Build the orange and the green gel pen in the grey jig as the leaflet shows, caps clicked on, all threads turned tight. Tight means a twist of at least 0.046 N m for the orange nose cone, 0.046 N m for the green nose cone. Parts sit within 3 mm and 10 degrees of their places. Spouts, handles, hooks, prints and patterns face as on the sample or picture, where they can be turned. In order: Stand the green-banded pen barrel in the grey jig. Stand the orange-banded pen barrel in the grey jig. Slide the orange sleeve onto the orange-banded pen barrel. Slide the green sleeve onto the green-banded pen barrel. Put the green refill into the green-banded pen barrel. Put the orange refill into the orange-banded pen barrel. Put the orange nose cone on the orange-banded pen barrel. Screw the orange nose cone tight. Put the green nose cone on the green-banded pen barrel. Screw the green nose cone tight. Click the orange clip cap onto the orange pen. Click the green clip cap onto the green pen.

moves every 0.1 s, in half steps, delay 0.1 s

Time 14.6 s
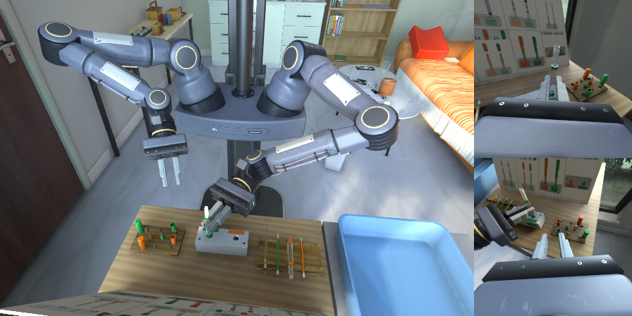C538 R456625380521562424404500474022e377556448 L479635354441517421420500559011e584589395

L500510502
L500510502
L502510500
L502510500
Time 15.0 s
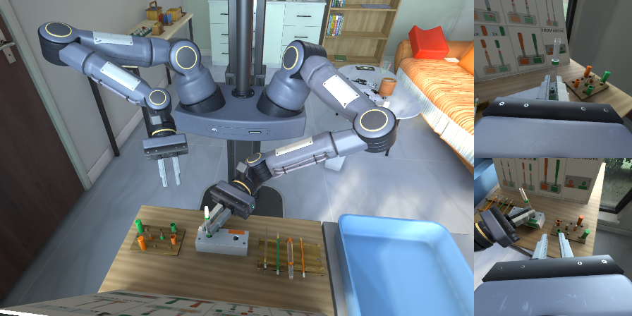C538 R456625380521562424404500474022e377556448 L479637354441517421420500559011e583591395

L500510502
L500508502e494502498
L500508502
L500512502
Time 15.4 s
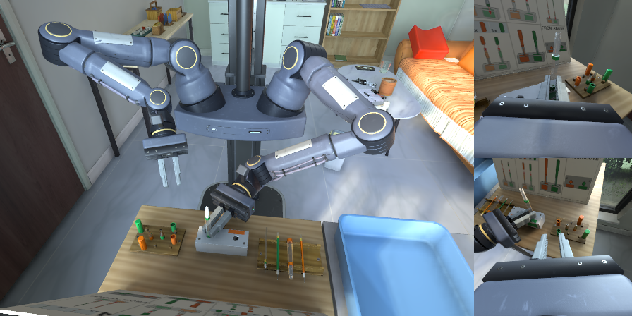C538 R456625380521562424404500474022e377556448 L479639354441517421420500559011e583593396

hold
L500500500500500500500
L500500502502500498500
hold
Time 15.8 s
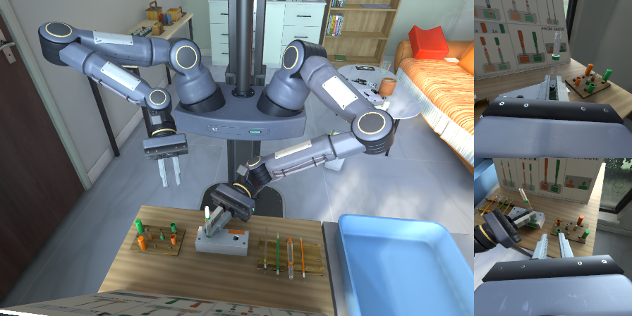C538 R456625380521562424404500474022e377556448 L479639354441516421419500559011e583593396

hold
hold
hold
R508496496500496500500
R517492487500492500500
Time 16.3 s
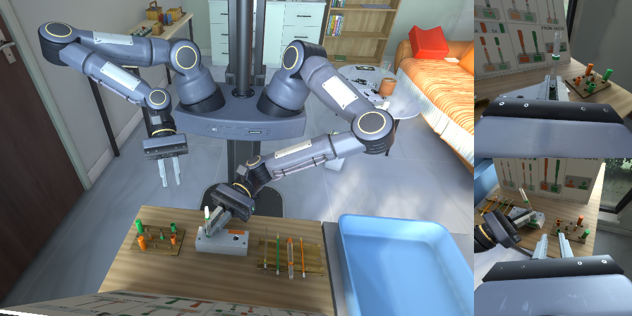C538 R456625380521562424404500474022e377556448 L479639354442517421419500559011e583592395

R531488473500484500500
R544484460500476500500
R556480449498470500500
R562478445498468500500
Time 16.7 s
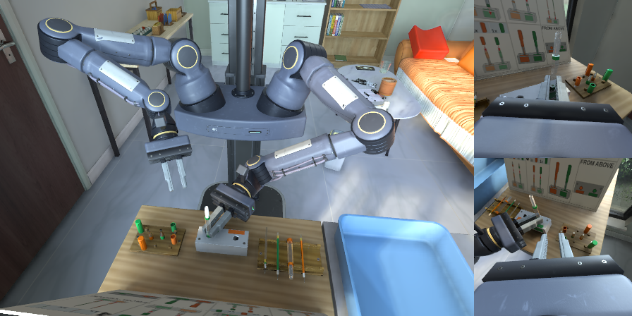C538 R461623375527562427406500465022e381551444 L479639354442517421419500559011e583592395

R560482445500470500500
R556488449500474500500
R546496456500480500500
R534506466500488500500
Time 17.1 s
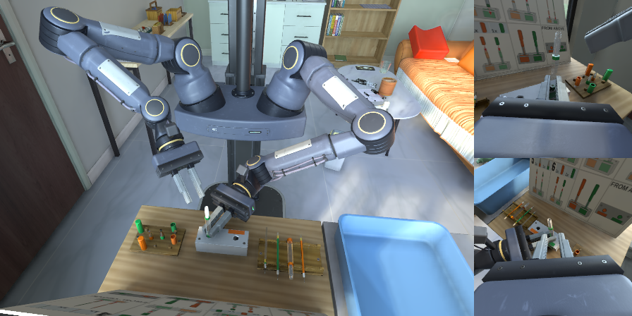C538 R475619361545562435418500443022e391544434 L479639354442517421419500559011e583592395

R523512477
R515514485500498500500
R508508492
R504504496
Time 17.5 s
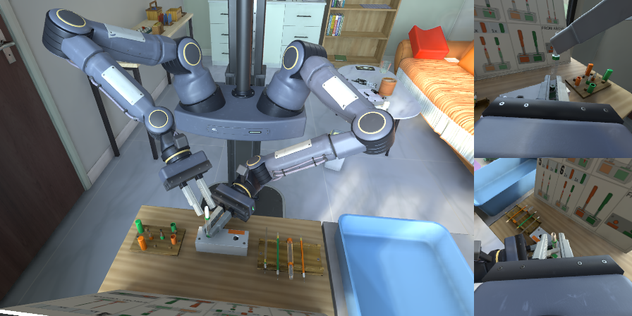C538 R481622355549562438422500438022e396544427 L479639354442517421419500559011e583592395

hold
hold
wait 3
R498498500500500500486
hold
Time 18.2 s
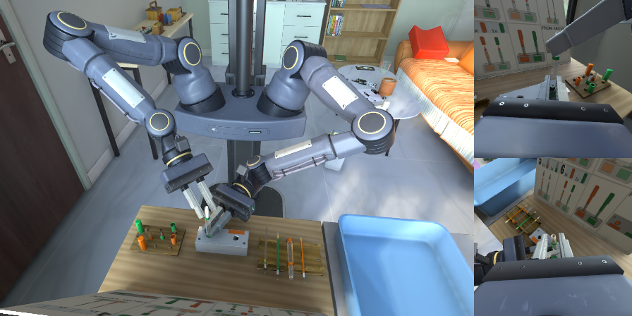C538 R482622354549562438422500438022e397545427 L479639354442517421419500559011e583592395

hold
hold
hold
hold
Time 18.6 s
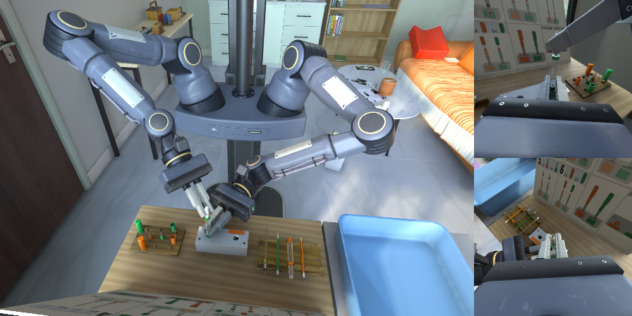C538 R481622354549562438422500438009e397545427 L479639354442517421419500559011e583592395

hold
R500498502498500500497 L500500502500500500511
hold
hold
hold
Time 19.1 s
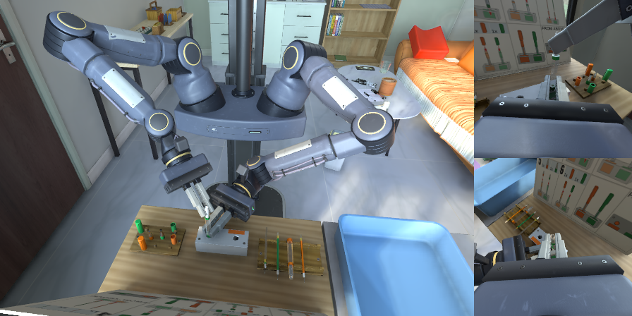C538 R481622354549562438422500438008e397545427 L479639354442517420419500559011e583593395

hold
hold
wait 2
R500500502500496500500
R500500502500490500500
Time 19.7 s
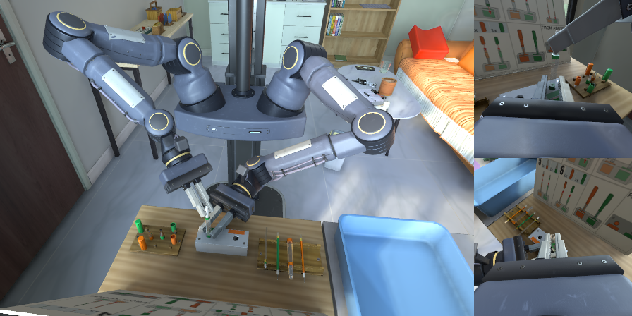C538 R481622354549562438422500438008e396545427 L479639354442517421419500559022e583592395

R502500502500482500500
R502500502500472500500
R502500502500468500500
R502498502500466500500
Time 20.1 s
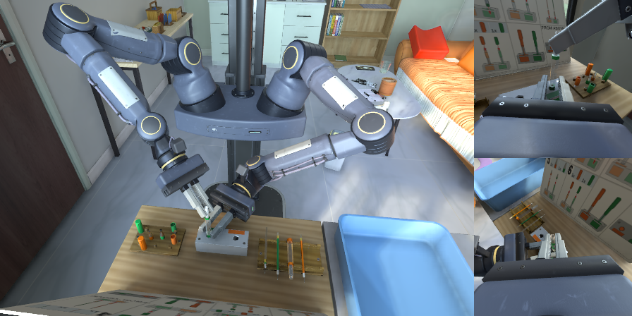C538 R481622354555562444428500430008e400539427 L479639354442517421419500559022e583592395

R502498502500466500500
R502498502498466500500
R500500504498472502500
R500502504500478502500
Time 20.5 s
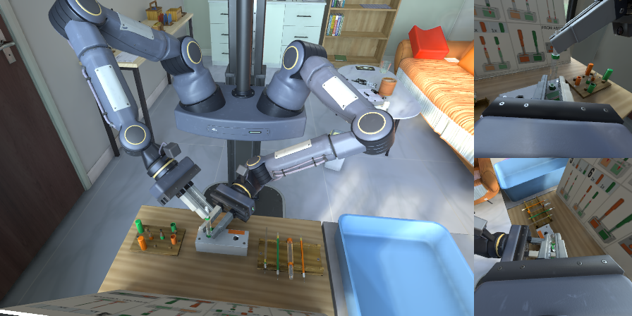C538 R482622354570561462452501412008e408533424 L479639354442517421419500559022e583592395

R500504502500484500500
R500508502
R500508502
R500508502
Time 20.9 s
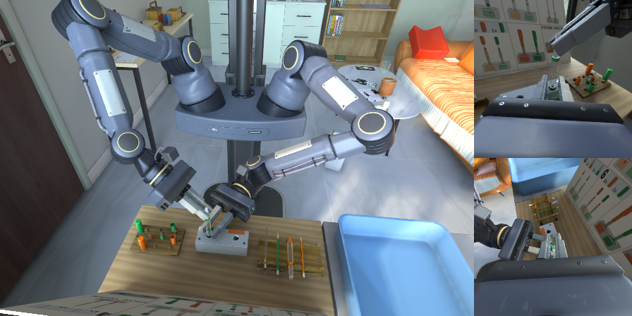C538 R482624355573561471463500407008e410534422 L479639354442517421419500559022e583592395

R500508502
R500508502
R500508502
R500510502
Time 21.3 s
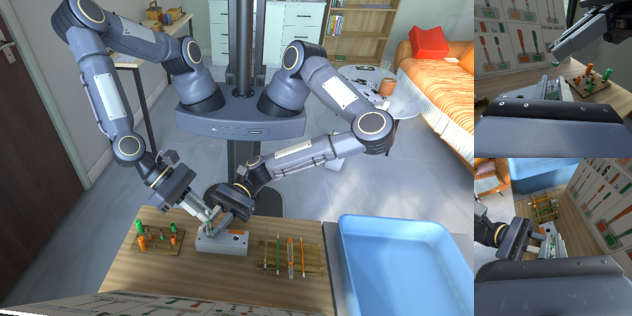C538 R482626355573561471463500407008e410536421 L479639354442517421419500559022e583592395

R500510502
R500510502
R500508502
R500508502
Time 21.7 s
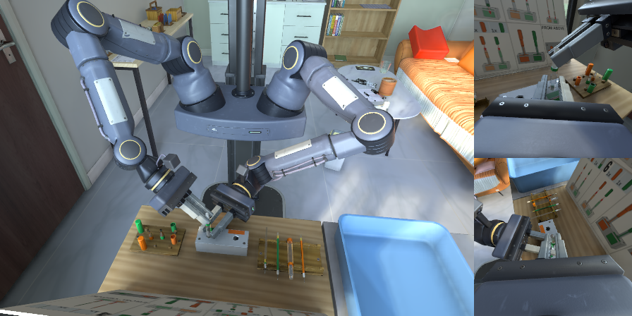C538 R482628355573561471463500407008e409538421 L479639354442517421419500559022e583592395

R500508502
R500510502
R500508502
R500498502
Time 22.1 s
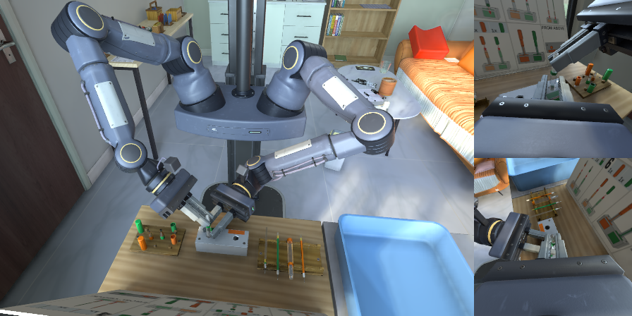C538 R482630355574561471463500407008e409539420 L479639354442517421419500559022e583592395

hold
hold
hold
hold
hold
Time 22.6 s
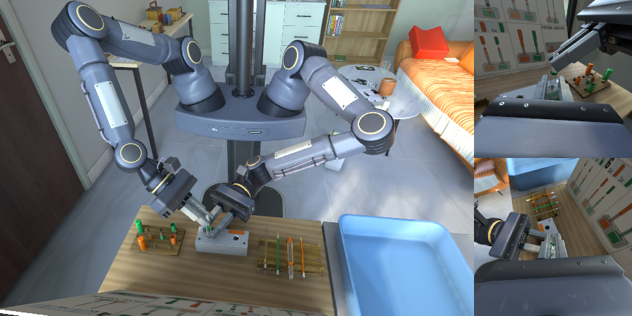C538 R482630355573561471463500407008e409539420 L479639354442517421419500559022e583592395

R500498502500500500514
hold
hold
hold
hold
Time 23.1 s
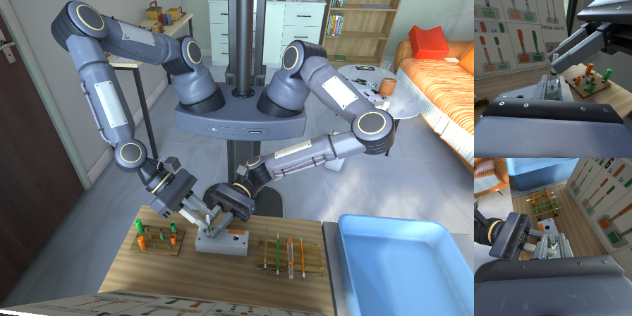C538 R482630355573561471463500407022e409539420 L479639354442517421419500559022e583592395

hold
hold
hold
R498496502 L502498504
R496494504 L504496508
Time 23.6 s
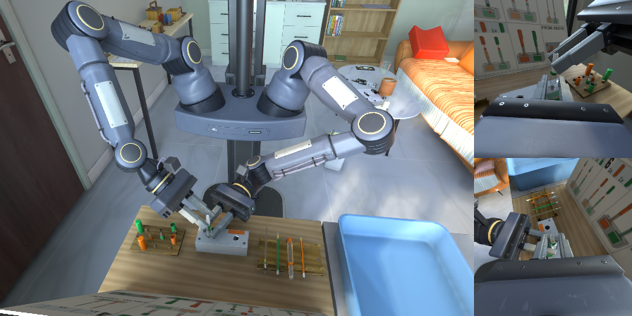C538 R482630355573561471463500407022e409539420 L479639354442517421419500559022e583592395

R490488506 L511492514
R484484509 L517490519504498498500
R480478511498504500500 L525490521510496494500
R478476511498508500500 L533488521517492487500
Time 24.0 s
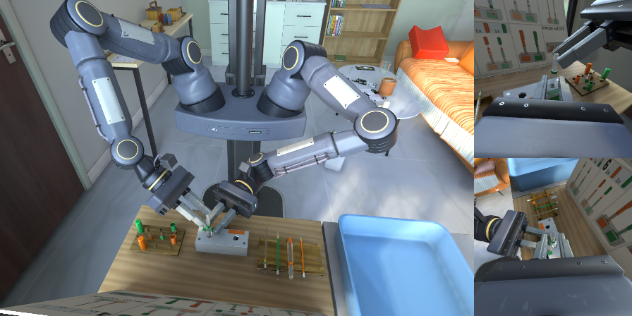C538 R479628356573561471463500407022e408537422 L482638356442518421419500559022e585591396

R475474513498518498500 L545488516529488481500
R473476515498530496500 L552490510539486476500
R473480519498538496500 L558490503543484474500
R473484521498542496500 L562492497547484474500
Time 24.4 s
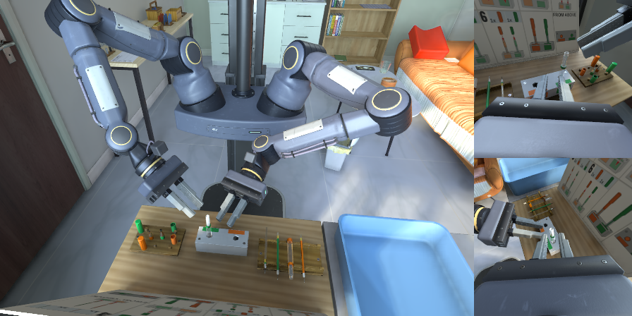C538 R474623358569560460450500413022e402533429 L491636359452542423415499552022e587575396

R475490521498540498500 L560494495547484476500
R475492525498540498500 L560492491547482476500
R475490527498542498500e422618550 L558492493545482480500
R471488527496546496500e446616541 L554492492543484482500
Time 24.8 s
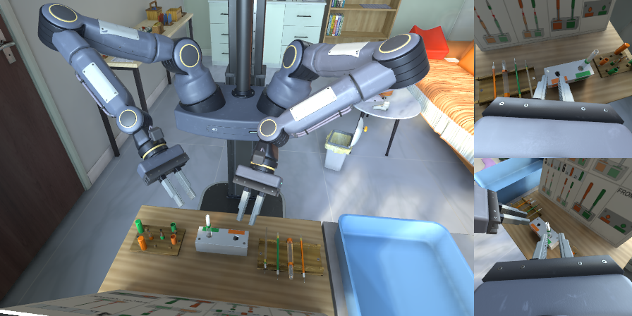C538 R468620363555558440426500433022e384547441 L504635358472574438409500541022e585547400

R473488525494546498500e465598528 L554494492543484484500e489456517
R475490523494542498500e483578513 L554494490545484486500e504492506
R483492517496530498500e494550502 L558498489549482486500e508514496
R491496512498518500500e500526498 L556500489551482486500e503530486
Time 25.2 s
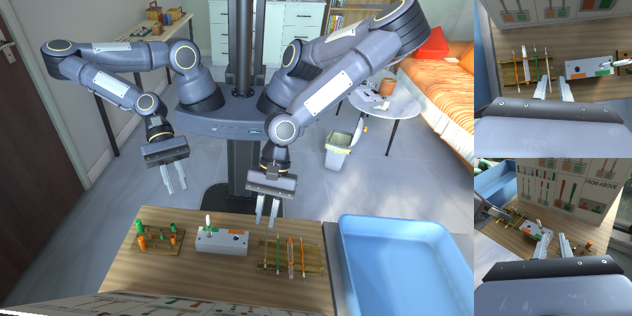C538 R463618368536555425410500457022e375568448 L514633356487590459405500531022e582535404

R496498506500508500500e502510496 L552504490551484488500
R498498502 L546508490550486490500
L536512488542488492500
L526514489532490495500
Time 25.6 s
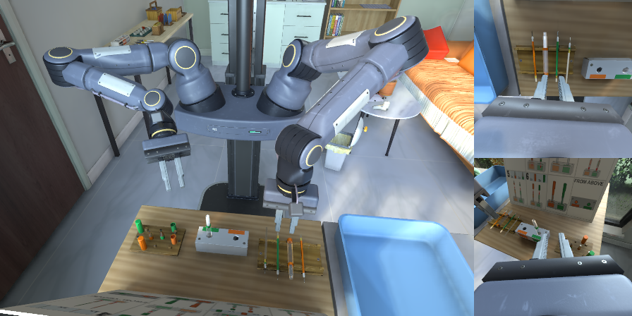C538 R461617370527554420405500468022e375571448 L526634353499600495402500519022e581543400

L514512491518494497500
L506508496508496498500
hold
hold
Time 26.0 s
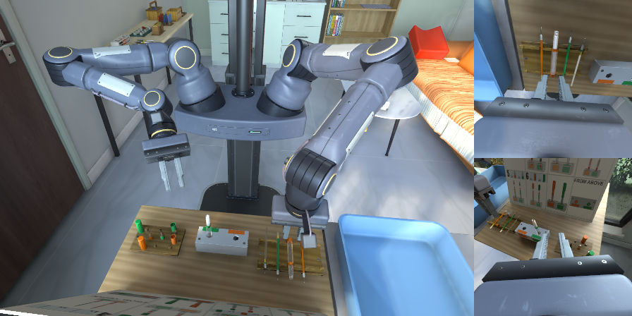C538 R461618370527554421405500468022e375571448 L530637350502599516401500513022e578551396

L502500502500500500500
hold
R502500502500502500500
hold
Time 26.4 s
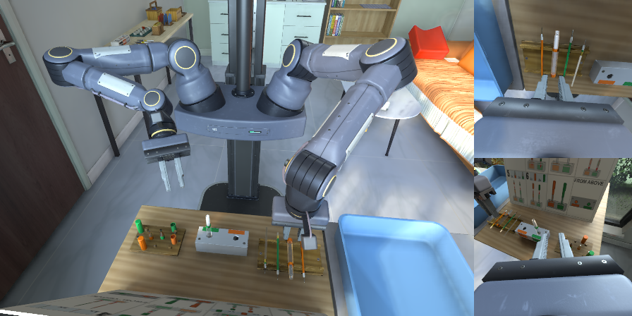C538 R461618370527554421405500468022e375571448 L531637350502598517401500512022e578551395

hold
R500498502
L500498500
L500500496
L498506492
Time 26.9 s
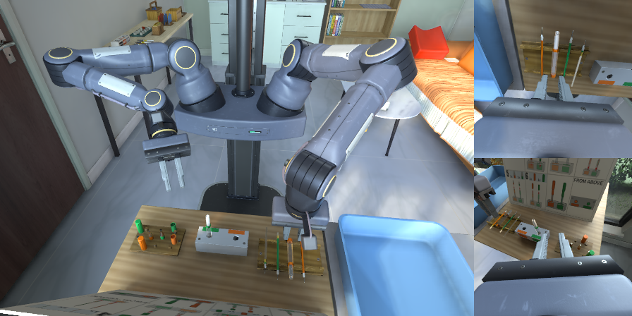C538 R461618370526554420405500469022e375571448 L531637350502598517401500512022e578551395

L497514486
L497520480
L497524480
L497526484
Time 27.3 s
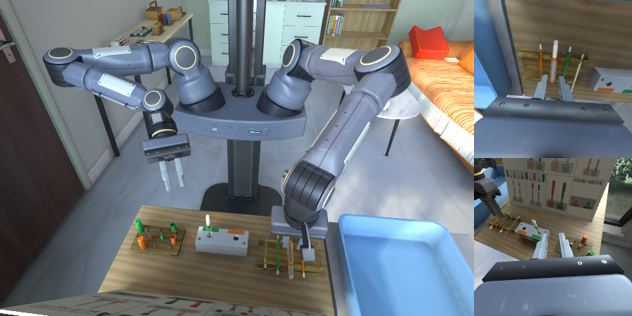C538 R461618370526555420405500469022e375571448 L530641346502598517401500512022e575554394

L500526490
L500526496498502500500
L500522500
L500518502
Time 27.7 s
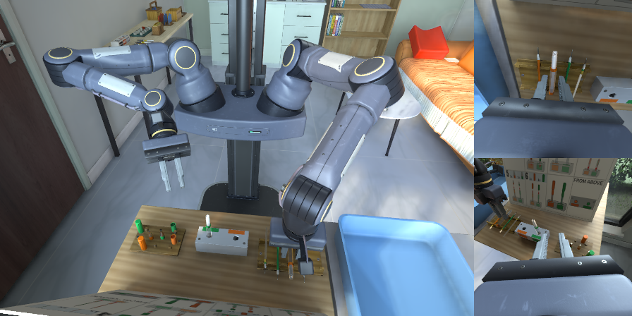C538 R461618370526555420405500469022e375571448 L529646344502599517401500513022e573559392

L502512502
L502506500
hold
hold
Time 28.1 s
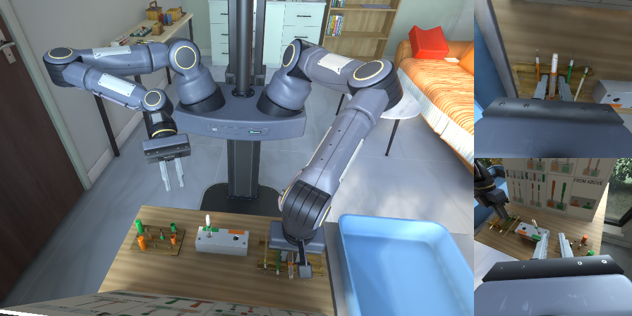C538 R461618370526554420405500469022e375571448 L530649343502599517401500513022e572561391

hold
L500498502500500500488
hold
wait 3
L500498502500500500497
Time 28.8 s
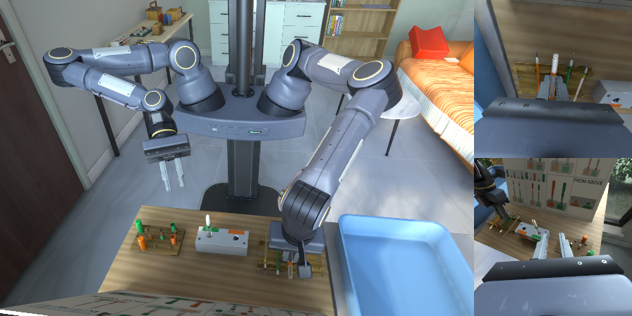C538 R461618370526554420405500469022e375571448 L529649343502599517401500513012e572561391

hold
L502498502500500500497
L502500502
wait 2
L500496502
L500490502
L498480502496500502500
L496472502492502502500
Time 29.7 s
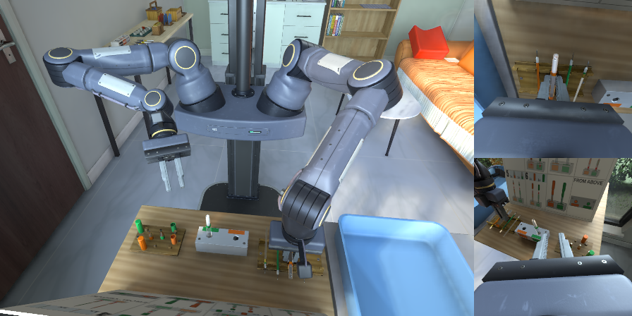C538 R461618370526555420405500469022e375571448 L529649343502599517401500513012e572561391

L490462500482506503500
L482454501470510505500
L472452503460512508500
L462454504452514510500
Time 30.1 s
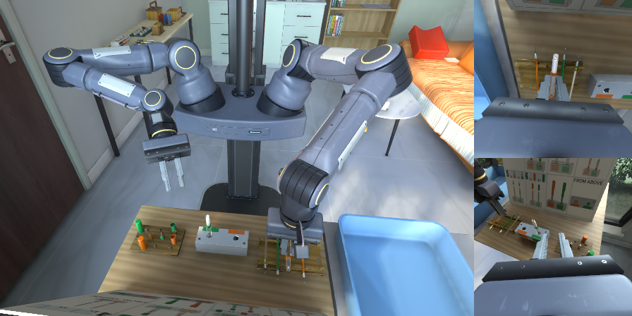C538 R461618370526554420405500469022e375571448 L527641343500600503402500517012e576552395

L456460504453516512500
L454462506451518514500
L454466508451516514500e503454526
L457470512455516516500e501468520
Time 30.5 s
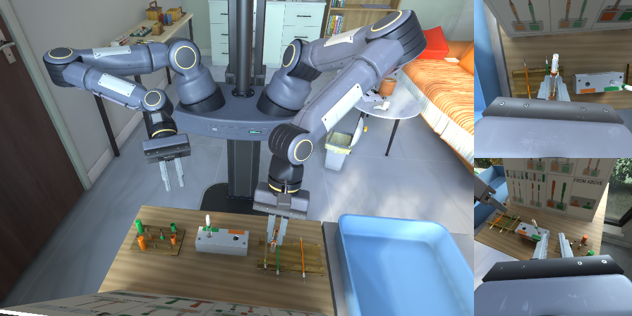C538 R461618370526554420405500469022e375571448 L518632344490594467404500529012e580538402

L460478512459516516500e507486512
L463482514461514516500e522516499
L465484514459514518500
L464486512459514520500
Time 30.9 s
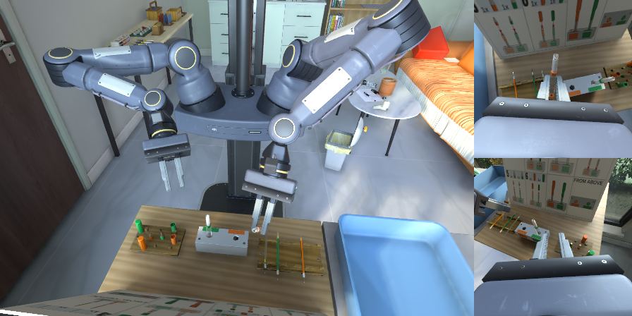C538 R461618370526554420405500469022e375571448 L509627347475577441408500540012e582535404

L464490512459516522500
L465492514455516526500
L469498513455516528500
L475504513457514526500
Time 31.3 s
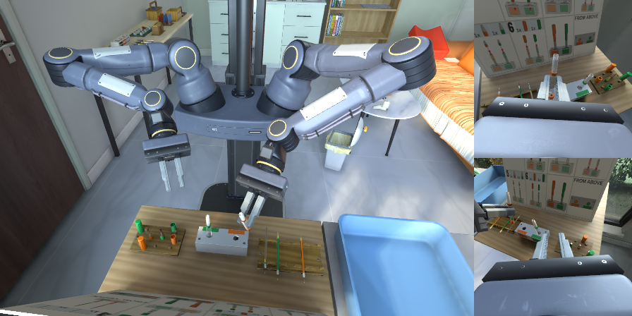C538 R461618370526555420405500469022e375571448 L501625349456550425414500551012e594556401

L483510513465512522500
L489516513473510517500
L494514508482506511500
L500508504492502504500
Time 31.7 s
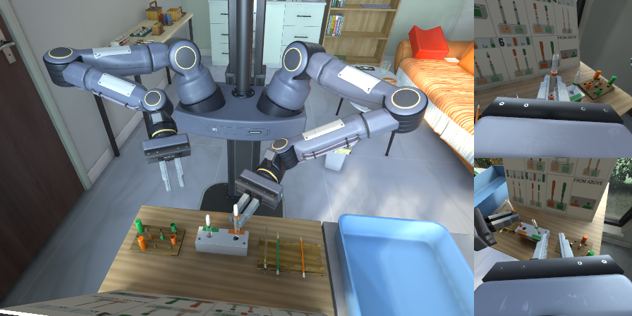C538 R461618370526555420405500469022e375571448 L496627352444524421418499558012e602585405

L500502502496502502500
hold
hold
L500500502
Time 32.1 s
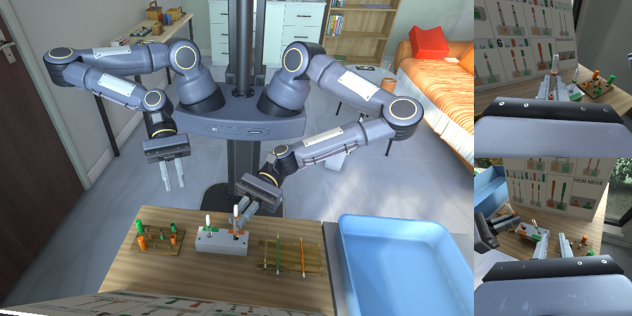C538 R461618370526555420405500469022e375571448 L496629352441517421420500560012e603590407

hold
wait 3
L500502500
L500506500
L500508500
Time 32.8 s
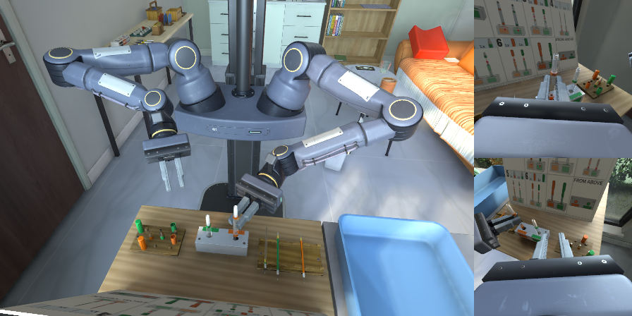C538 R461618370526554420405500469022e375571448 L496629352441517421420500560012e603590407

L500508500
L500508502
L500510502
L500510502
